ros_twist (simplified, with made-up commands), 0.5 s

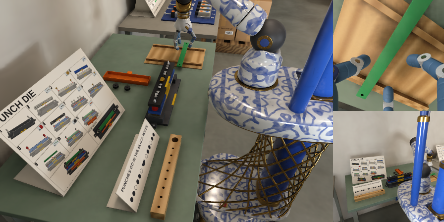R 398 -386 896, -1 0 -100, 100 0 -1, 62, tips 0 -39 146, 34 19 147, -34 19 146. Base. Camera 233 854 1530, 15 -73 -66, -98 -20 0

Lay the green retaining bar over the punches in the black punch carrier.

twist: {linear: {x: -0.001, y: -0.001, z: -0.015}, angular: {x: 0.00, y: 0.00, z: -0.01}}
gripper: {position: 0.062}
thumb: {thumb_x: 0.000, thumb_y: 0.000, thumb_z: 0.000}
index: {index_x: 0.000, index_y: 0.000, index_z: 0.000}
middle: {middle_x: 0.000, middle_y: 0.000, middle_z: 0.000}
cmd_vel: {linear: {x: 0.000, y: 0.000}, angular: {z: 0.000}}
